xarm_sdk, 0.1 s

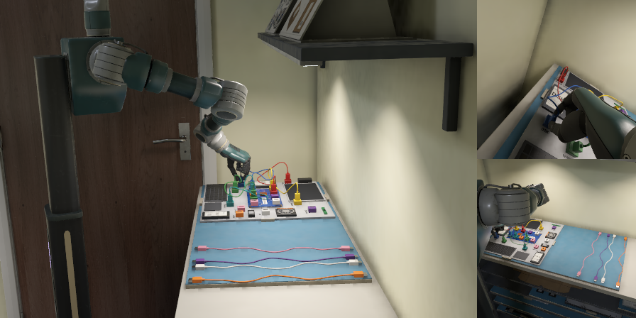R 525 93 55, 9 13 -99, 95 -32 5, 2, tips 16 36 124, 16 61 125, 7 45 62, -10 43 56, -22 42 51. Camera -222 -1780 593, 36 91 -23, 93 -37 -3
arm.set_servo_cartesian([525.3, 92.6, 54.8, 177.2, -8.9, 71.6])
arm.set_gripper_position(16)
arm.move_thumb(16.0, 36.0, 123.7)
arm.move_index(15.5, 60.7, 125.2)
arm.move_middle(6.6, 45.0, 62.3)
arm.move_ring(-9.9, 43.1, 55.8)
arm.move_little(-21.9, 42.1, 51.0)

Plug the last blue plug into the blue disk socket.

arm.set_servo_cartesian([526.1, 93.6, 57.6, 177.2, -9.1, 71.6])
arm.set_gripper_position(0)
arm.move_thumb(15.9, 46.5, 120.8)
arm.move_index(17.1, 49.2, 121.7)
arm.move_middle(6.5, 45.2, 62.8)
arm.move_ring(-9.9, 43.2, 55.1)
arm.move_little(-21.5, 42.0, 51.2)
